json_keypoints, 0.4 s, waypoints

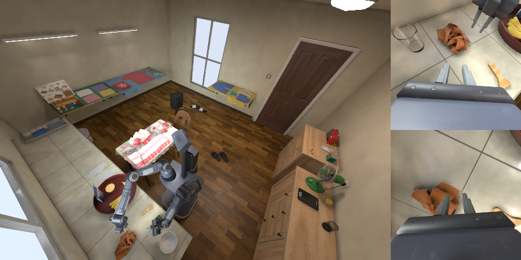R 661 -144 88, 15 3 -99, -90 -42 -15, 30. L 558 58 133, 56 -49 -67, -66 -75 0, 30. Base. Camera 552 368 1563, -63 -32 -71, -53 84 10
{"right": {"points": [643.6, -147.5, 206.6, 683.9, -133.2, 91.7, 638.8, -154.1, 84.3]}, "left": {"points": [490.8, 116.7, 213.0, 541.5, 39.3, 132.6, 574.5, 77.2, 132.6]}, "base": [0.0, 0.0, 0.000]}

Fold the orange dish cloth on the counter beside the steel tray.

{"right": {"points": [665.9, -144.9, 194.5, 695.0, -134.9, 75.8, 644.8, -135.8, 74.0]}, "left": {"points": [490.9, 116.6, 212.9, 541.6, 39.2, 132.5, 574.6, 77.1, 132.5]}, "base": [0.1, -0.1, 0.000]}
